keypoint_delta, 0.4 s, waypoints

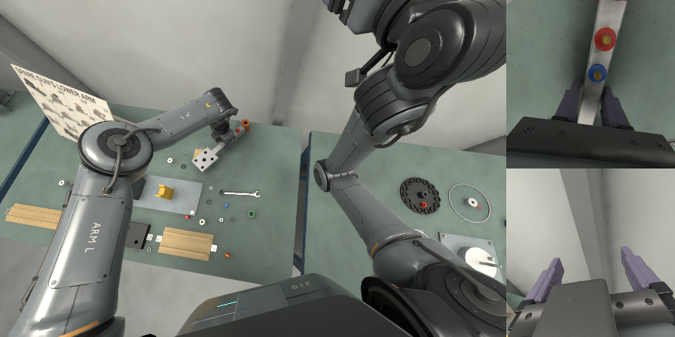R 154 153 369, -21 14 97, 98 0 21, 94. L -124 694 351, 0 100 0, 71 0 -71, 35. Base. Camera 721, 0 95 31, 100 0 0

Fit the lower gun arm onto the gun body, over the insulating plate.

R500501500 L500500500476500524525500475 B500500500
